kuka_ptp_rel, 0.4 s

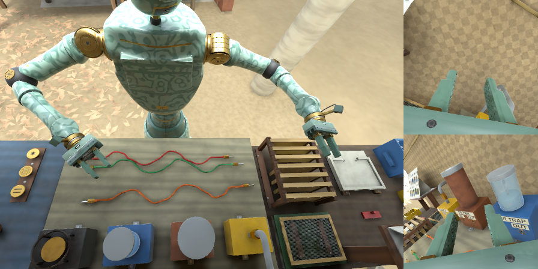R joints 41 67 -52 121 -39 -4 -61, 523 -181 1050, 72 70 -4, 67 -71 -22, 40. L joints -18 65 38 100 -92 15 -11, 526 593 1151, 100 2 3, 1 -97 26, 40. Torso joints 320. Base. Camera 764 69 1690, -50 13 -86, 7 99 11

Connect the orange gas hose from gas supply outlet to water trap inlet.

R: PTP_REL {A1 -4.12, A2 -2.68, A3 -1.80, A4 0.21, A5 8.53, A6 -21.31, A7 1.93}
L: PTP_REL {A1 16.95, A2 -16.11, A3 -13.88, A4 -5.63, A5 0.94, A6 -12.63, A7 -14.50}
L: GRIP(39.8)
